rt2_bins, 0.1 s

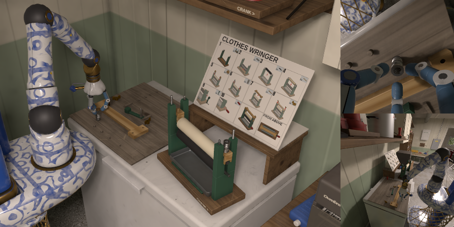R 389 215 69, 1 2 -100, 87 49 2, 28, tips 0 -22 147, 19 11 147, -19 11 147. Base. Camera -438 -1190 1121, 55 62 -56, 74 -67 -1

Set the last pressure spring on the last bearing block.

0 128 128 124 128 128 128 204 128 128 128 128 128 128 128 128 128 128 128 128
